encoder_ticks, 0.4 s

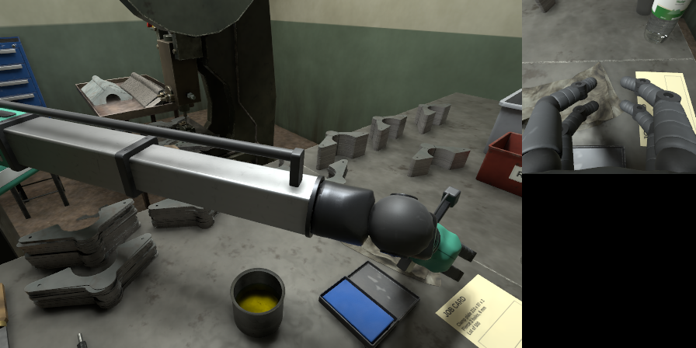R joints 14 263 263 46 -67 21, 1157 -118 828, 54 54 -64, 71 -71 0, 29, tips 18 -23 146, 18 23 147, -18 23 146, -18 -23 146. Torso joints 656. Camera 899 -538 1220, -12 85 -52, 99 14 -1
2213,263,263,2570,1284,2282,29,18,-23,146,18,23,147,-18,23,146,-18,-23,146,656

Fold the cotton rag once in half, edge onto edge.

2206,256,256,2548,1328,2332,35,18,-26,146,18,26,147,-18,26,146,-18,-26,146,656
